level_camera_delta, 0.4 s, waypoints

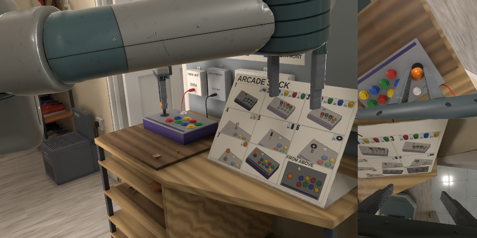R 250 224 794, 0 100 0, 41 0 -91, 128. L -94 387 1405, 0 100 0, -20 0 98, 33. Base. Camera 496, -2 31 95, 100 8 0

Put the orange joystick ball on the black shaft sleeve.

R500500500500500500500 L500503501500500500515 B500500500
